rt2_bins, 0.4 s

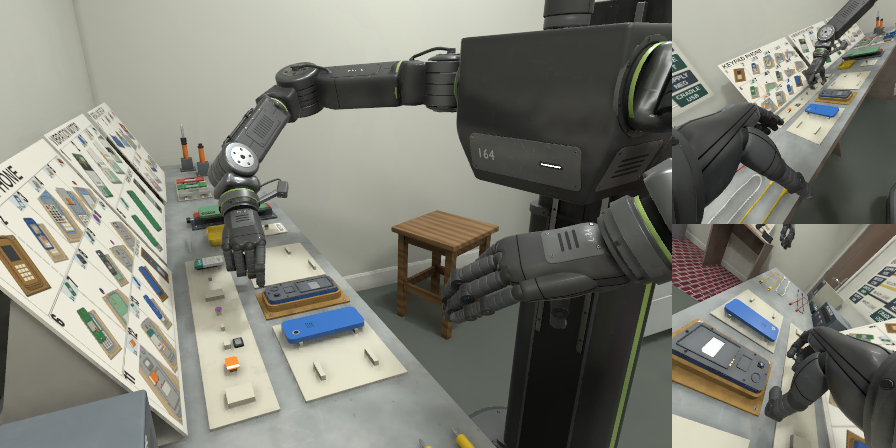R 498 -159 39, 0 18 -98, 30 94 18, 29, tips 13 11 92, 13 68 92, 5 37 63, -8 34 56, -18 33 50. L 389 200 136, -9 -41 -91, -76 62 -21, 81, tips 13 10 103, 18 -89 104, 3 -90 105, -11 -90 102, -24 -88 86. Base. Camera 704 434 353, -47 -81 -34, -86 51 -3

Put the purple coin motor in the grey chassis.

0 162 123 123 106 130 112 212 128 133 127 128 122 127 128 128 127 128 128 127 128 128 127 128 128 128 128 128 128 0 128 128 128 128 128 128 128 128 128 128 128 128 128 128 128 128 128 128
